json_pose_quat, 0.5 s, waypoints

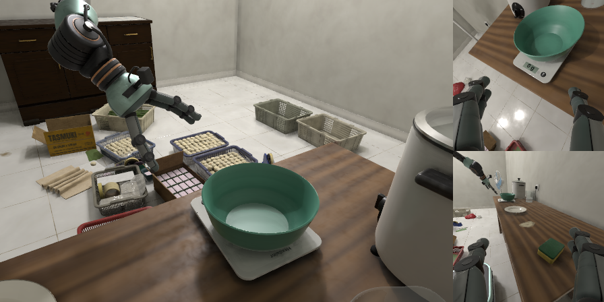R 379 -351 152, 42 89 -19, 91 -41 12, 126, tips 0 -75 146, 12 74 147, -12 74 147. L 364 592 141, 43 53 -73, 48 -82 -31, 126, tips 0 75 145, 12 -71 148, -12 -71 148. Camera 856 384 402, -72 49 -48, 55 83 2
{"right": {"position": [0.379, -0.351, 0.152], "rotation": [0.305, -0.627, -0.452, -0.557], "gripper": 0.126, "thumb": [0.000, -0.075, 0.146], "index": [0.012, 0.074, 0.147], "middle": [-0.012, 0.074, 0.147]}, "left": {"position": [0.364, 0.592, 0.141], "rotation": [0.231, -0.911, -0.190, -0.284], "gripper": 0.126, "thumb": [0.000, 0.075, 0.145], "index": [0.012, -0.071, 0.148], "middle": [-0.012, -0.071, 0.148]}}

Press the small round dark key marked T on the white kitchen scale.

{"left": {"position": [0.361, 0.567, 0.157], "rotation": [0.240, -0.911, -0.188, -0.279], "index": [0.012, -0.074, 0.147], "middle": [-0.012, -0.074, 0.147]}}
